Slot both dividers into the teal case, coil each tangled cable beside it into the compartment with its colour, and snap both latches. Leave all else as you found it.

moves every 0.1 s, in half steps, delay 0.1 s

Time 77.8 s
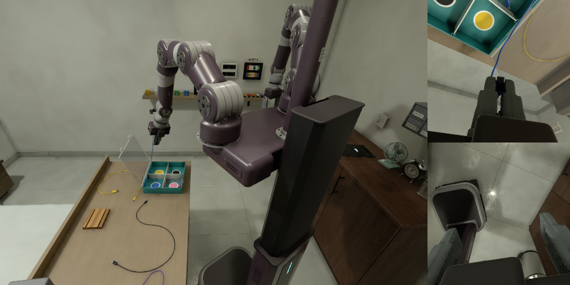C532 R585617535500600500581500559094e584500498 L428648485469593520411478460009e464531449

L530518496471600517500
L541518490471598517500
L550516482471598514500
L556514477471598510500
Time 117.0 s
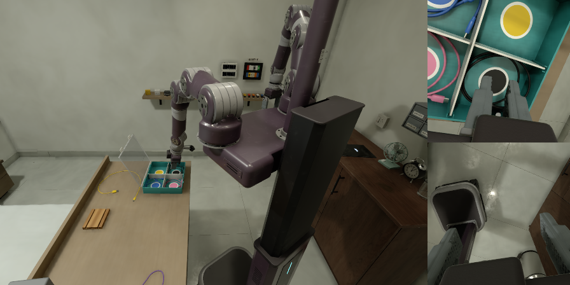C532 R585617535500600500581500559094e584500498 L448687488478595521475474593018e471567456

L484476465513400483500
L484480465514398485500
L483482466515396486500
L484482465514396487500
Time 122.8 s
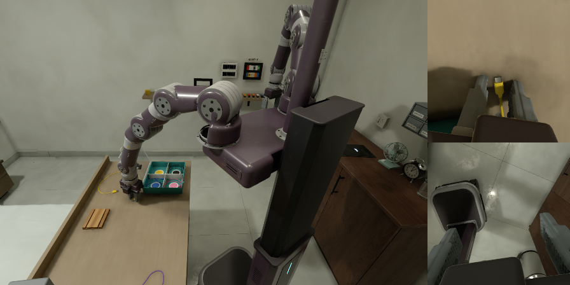C532 R585617534500600500581500559094e584500498 L408702439495600509406493533009e444586418

hold
hold
hold
L505480481498496497500
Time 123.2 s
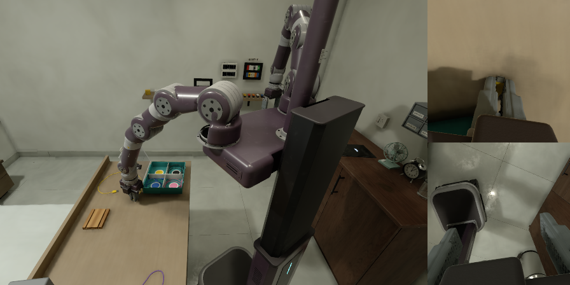C532 R585617535500600500581500559094e584500498 L408702439495599509406493533009e444586418

L510458462498492492500
L508436451497488490500
L507418445497480488500
L505398449500464488500
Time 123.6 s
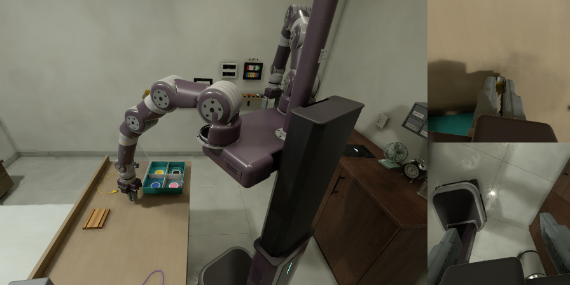C532 R584617535500600500581500559094e584500498 L409695432499600508404497528009e440576416

L499386454505446488500
L495380456508432490500
L495376456508426493500
L495376456509424495500
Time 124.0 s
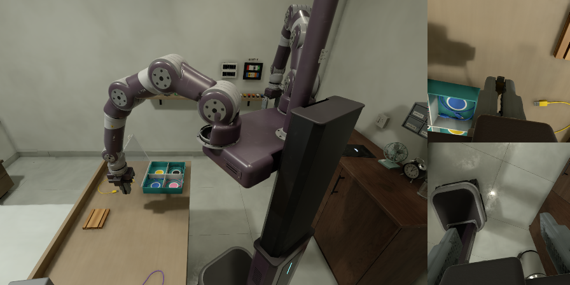C532 R584617534500600500581500559094e584500498 L408671422502599512401503490009e436551408

L495378456512424497500
L494378457513424499500
L494380457513426502500
L494378457514426504500
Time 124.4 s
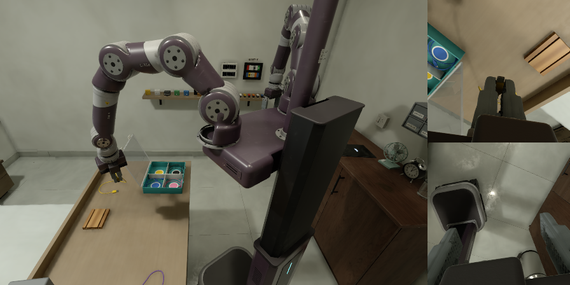C532 R584617534500600500581500559094e584500498 L407645413494598520421507439009e441526397

L495378456515426505500
L495380456517428509500
L493378456518428511500
L494378457521430513500
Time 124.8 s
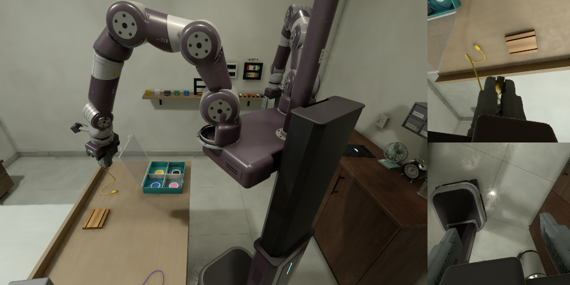C532 R584617534500600500581500559094e584500498 L405618404476594523465513407009e455505390

L494380457522432515500
L493380456524434518500
L493380456527434519500
L493378460531438521500e590450499
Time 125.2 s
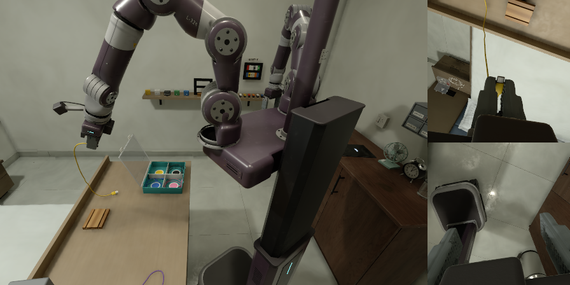C532 R585617534500600500581500559094e584500498 L404592394453586520512529405009e475489386

Re498498501 L494380466535442524500e582454501
L495398475535446521500
L497420483537450516500
L497430490539456512500
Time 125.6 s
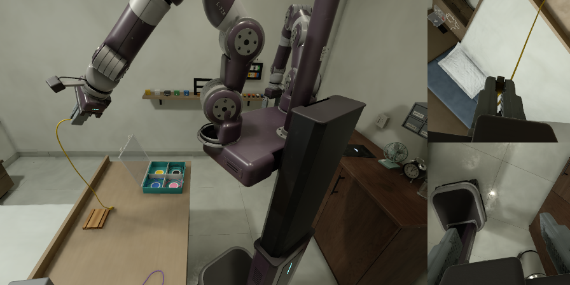C532 R585617534500600500581500559094e584500498 L403567387432572514543555428009e493480387

L497430495542458513500
L498432497544460512500
L499430498544462512500
L503430510544468512500
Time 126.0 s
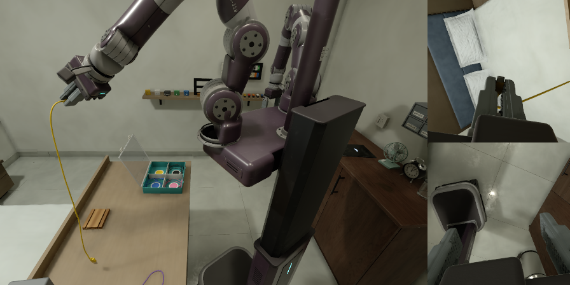C532 R585617534500600500581500559094e584500498 L402552386422561511554577466009e503476388

L512432528545476513500
L526432564547488512500
L539430602547500509500
L551432635545512506500
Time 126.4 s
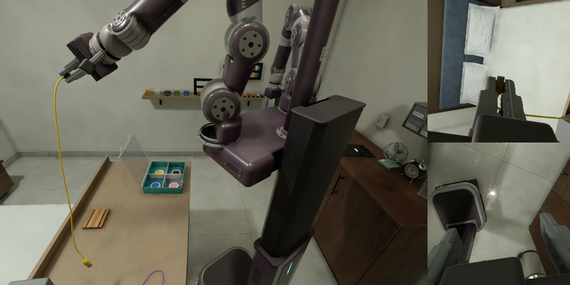C532 R585617534500600500581500559094e584500498 L405537394414548515550587505009e514473390

L557434657546524503500
L560444662543530498500
L559458665538534494500
L560478666533536485500
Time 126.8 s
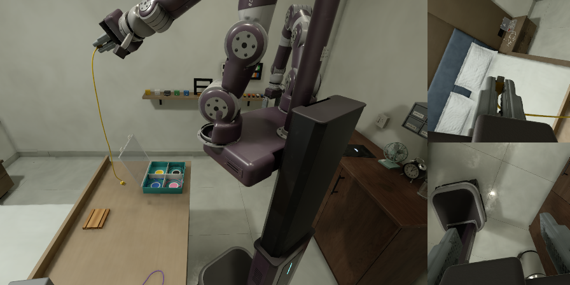C532 R585617535500600500581500559094e584500498 L418521430417536543551581529009e524473381

L562496665526536480500
L564502669520536479500
L566504668516536479500
L567504667512534481500
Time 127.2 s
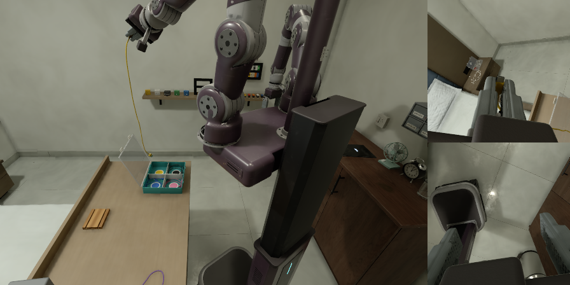C532 R585617534500600500581500559094e584500498 L429519460433536565566569530009e515472381

L567502662510532485500
L566502656510530489500
L558502640508526493500
L546502603505518497500
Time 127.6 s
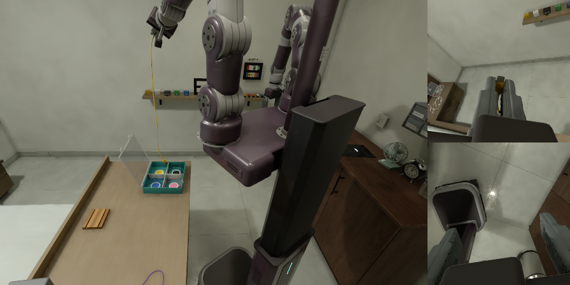C532 R585617535500600500581500559094e584500498 L441519496454537581580558519009e502471395

L532500562504512500500
L516498528
L505498504
L500500496500502500500
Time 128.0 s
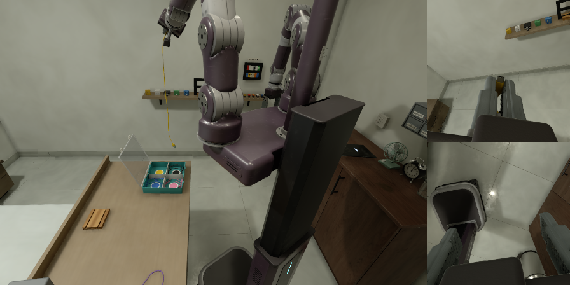C532 R585617535500600500580500559094e584500498 L448519513462536586582556513009e498473405

hold
hold
hold
hold
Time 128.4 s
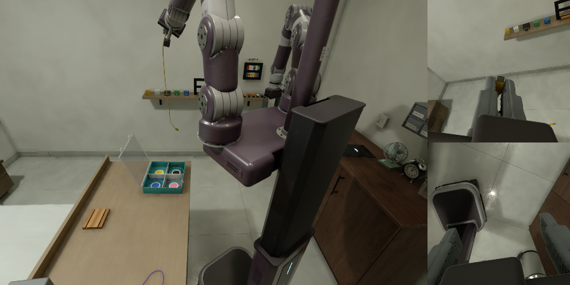C532 R585617535500600500581500559094e584500498 L448520513463536586582556512009e498473406

hold
hold
hold
hold
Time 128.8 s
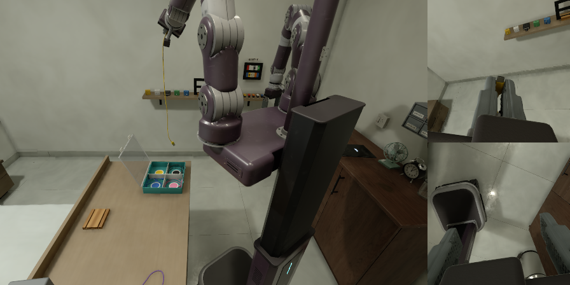C532 R585617535500600500581500559094e584500498 L448520513463536586582556512009e498473405

hold
hold
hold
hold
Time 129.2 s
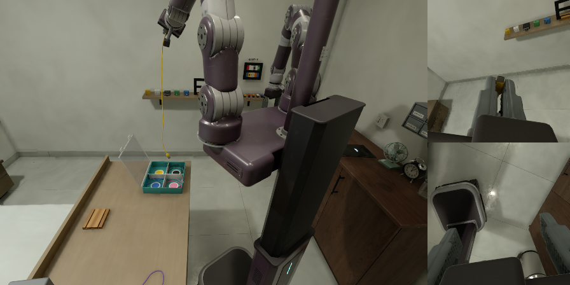C532 R585617535500600500581500559094e584500498 L448520513463536586582556512009e498473406

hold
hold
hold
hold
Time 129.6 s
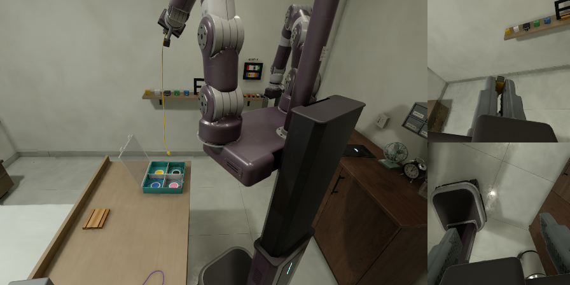C532 R585617535500600500581500559094e584500498 L448520513463536586582556512009e498473405

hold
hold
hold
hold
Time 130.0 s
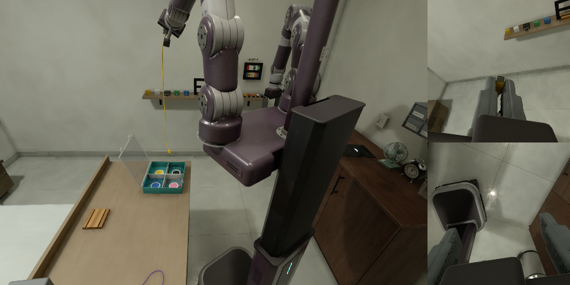C532 R585617535500600500581500559094e584500498 L448520513463536586582556512009e498473406

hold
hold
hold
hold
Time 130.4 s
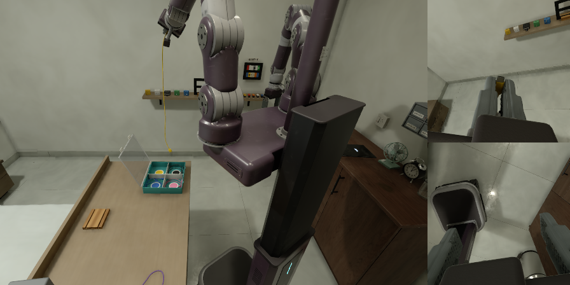C532 R585617535500600500581500559094e584500498 L448520513463536586582556512009e498473405

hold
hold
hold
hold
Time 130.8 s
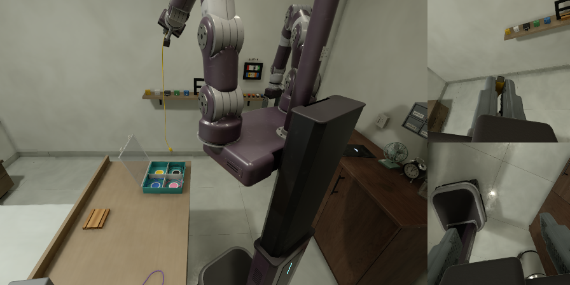C532 R585617535500600500581500559094e584500498 L448520513463536586582556512009e498473406

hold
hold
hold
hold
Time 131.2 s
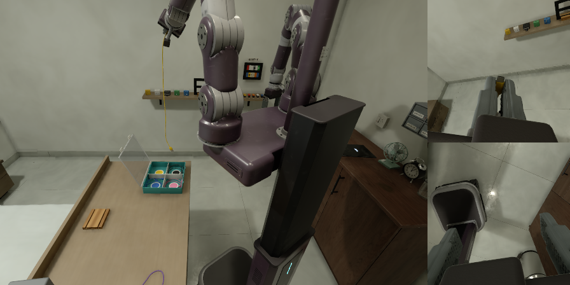C532 R585617535500600500581500559094e584500498 L448520513463536586582556512009e498473406

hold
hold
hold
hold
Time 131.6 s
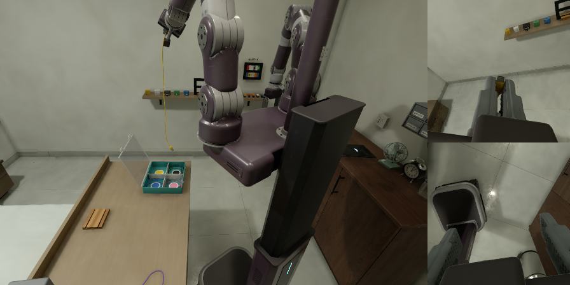C532 R585617535500600500581500559094e584500498 L448520513463536586582556512009e498473406

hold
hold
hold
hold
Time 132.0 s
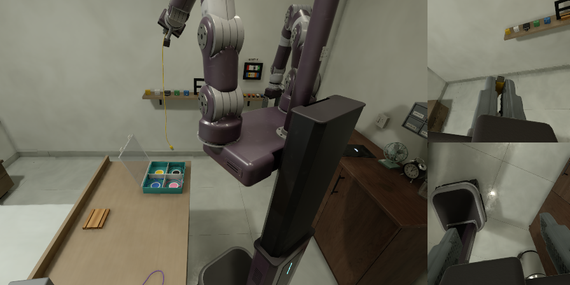C532 R585617535500600500581500559094e584500498 L448520513463536586582556512009e498473406

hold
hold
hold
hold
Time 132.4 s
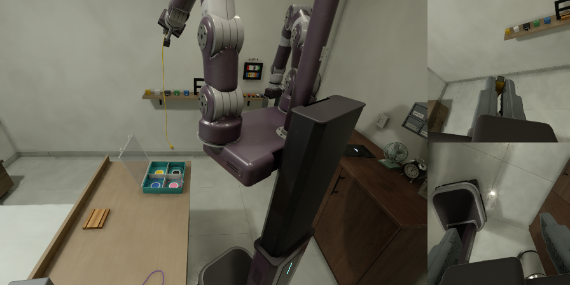C532 R585617535500600500581500559094e584500498 L448520513463536586582556512009e498473406

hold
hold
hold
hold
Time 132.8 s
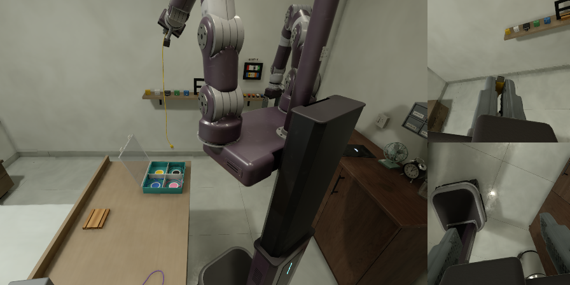C532 R585617535500600500581500559094e584500498 L448520513463536586582556512009e498473406

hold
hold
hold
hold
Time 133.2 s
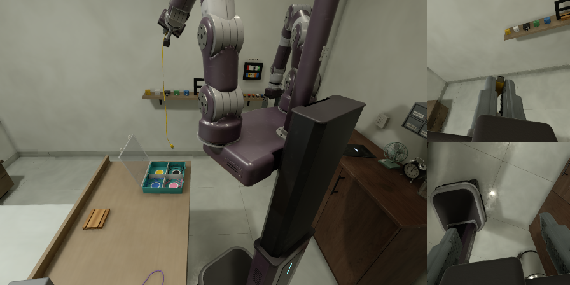C532 R585617535500600500581500559094e584500498 L448520513463536586582556512009e498473406

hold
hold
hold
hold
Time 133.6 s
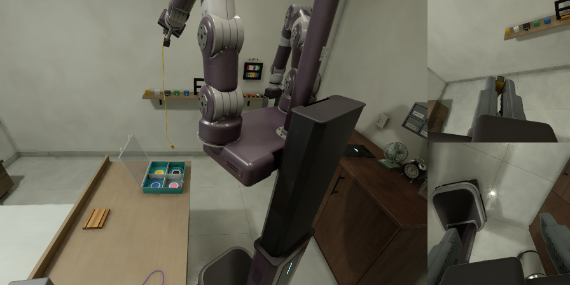C532 R585617535500600500581500559094e584500498 L448520513463536586582556512009e498473406

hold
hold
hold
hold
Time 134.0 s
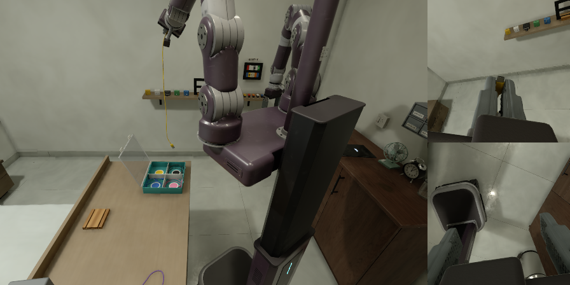C532 R585617535500600500581500559094e584500498 L448520513463536586582556512009e498473406

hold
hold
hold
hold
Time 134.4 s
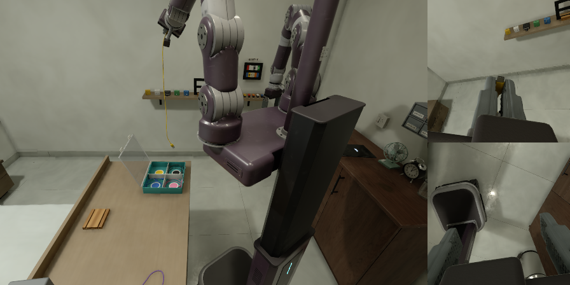C532 R585617535500600500581500559094e584500498 L448520513463536586582556512009e498473406

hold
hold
L490506492499498498500
L480512486499494498500
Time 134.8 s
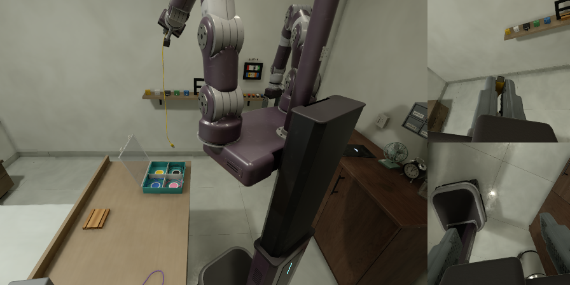C532 R585617535500600500581500559094e584500498 L448520513463536586582556512009e498473406

L475516485497494499500
L475516485496494498500
L475516485496494498500
L475516485496494498500
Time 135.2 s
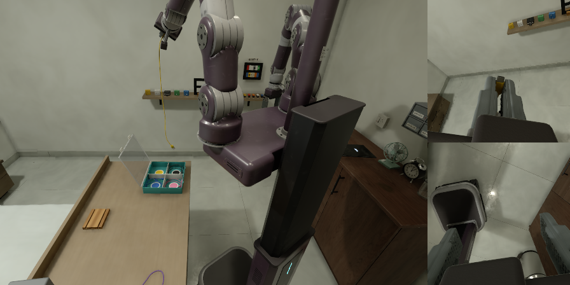C532 R585617535500600500581500559094e584500498 L443523510460538584582555514009e497473406

L475516485496494498500
L475516485496494498500
L475516485496494498500
L475516485496494498500
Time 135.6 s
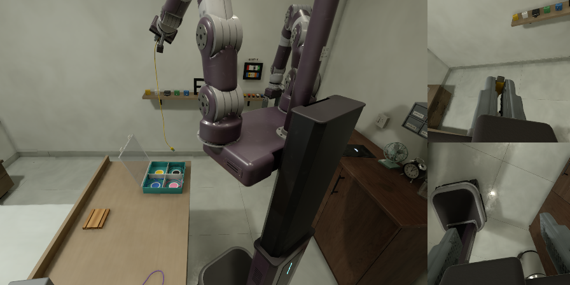C532 R585617535500600500581500559094e584500498 L438527508458541581583554516009e495474408

L475514485496494498500
L477514484497494499500
L477516484497494499500
L478516485496494498500
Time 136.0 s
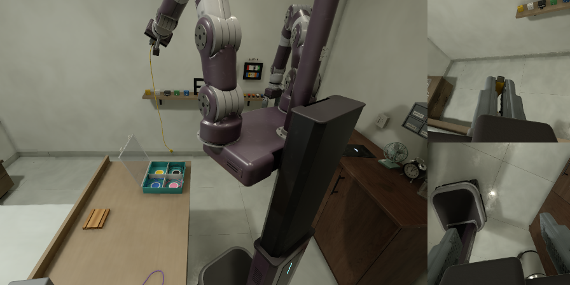C532 R585617535500600500581500559094e584500498 L432532505454544577583553519009e493475409

L485508490
L494500494
hold
hold
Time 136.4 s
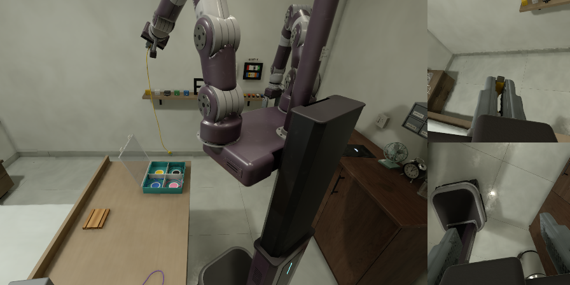C532 R585617535500600500581500559094e584500498 L429534504453546576583552520009e492475410

hold
hold
hold
hold
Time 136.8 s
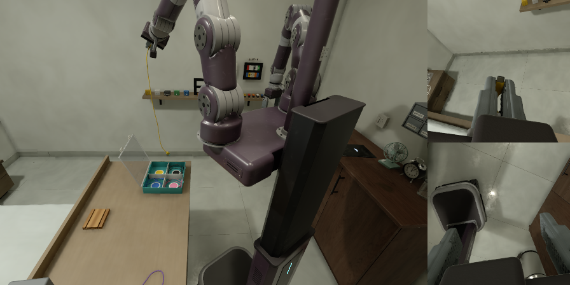C532 R585617535500600500581500559094e584500498 L429533504453546576583552520009e492475409

hold
hold
hold
hold
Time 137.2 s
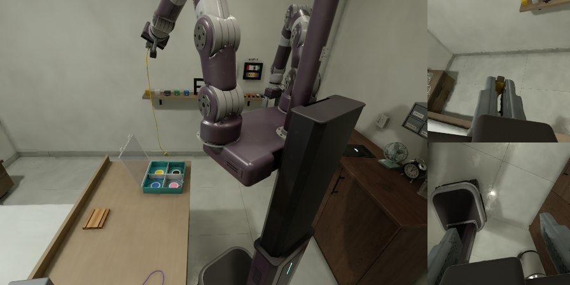C532 R585617535500600500581500559094e584500498 L429533504453546576583552520009e492475409

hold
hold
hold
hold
